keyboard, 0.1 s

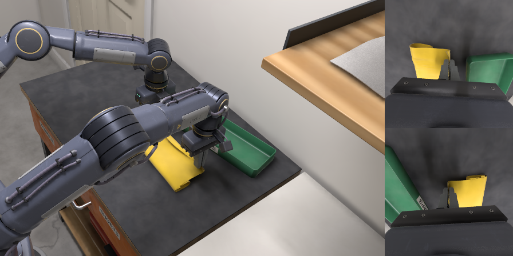R 101 792 706, 0 100 0, -79 0 -61, 2. L -35 792 878, -1 100 0, 79 0 61, 2. Camera 832, 7 68 73, 99 -10 0

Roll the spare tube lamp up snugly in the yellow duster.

R> d1 f4 w1 z18 L> f4 w1 z18
